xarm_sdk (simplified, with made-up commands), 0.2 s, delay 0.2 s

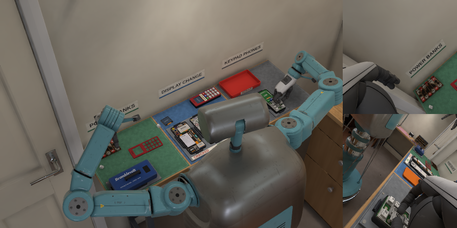R 378 -521 32, -2 12 -99, 3 99 11, 2, tips 18 34 106, 19 57 108, 6 44 63. L 413 299 324, 0 0 -100, -100 0 0, 96, tips 15 12 123, 21 -106 124, 4 -106 125. Base. Camera -590 612 1551, 58 -33 -74, -53 -84 -4
right.set_servo_cartesian([378.3, -521.0, 32.4, 173.4, -1.2, 178.5])
right.set_gripper_position(17)
right.move_thumb(18.1, 34.0, 106.2)
right.move_index(18.6, 57.4, 108.3)
right.move_middle(6.0, 44.4, 63.1)
left.set_servo_cartesian([412.9, 299.1, 323.8, -180.0, 0.0, -90.0])
left.set_gripper_position(850)
left.move_thumb(15.2, 12.0, 123.1)
left.move_index(21.2, -105.7, 124.2)
left.move_middle(4.1, -106.2, 125.3)
base.move(0.0, 0.0, 0.0)

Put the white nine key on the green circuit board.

right.set_servo_cartesian([376.1, -521.0, 22.6, 170.5, -1.0, 178.7])
right.set_gripper_position(0)
right.move_thumb(18.1, 38.3, 104.1)
right.move_index(19.3, 52.5, 105.2)
right.move_middle(6.0, 43.9, 63.7)
left.set_servo_cartesian([413.1, 299.4, 323.4, -180.0, 0.0, -90.0])
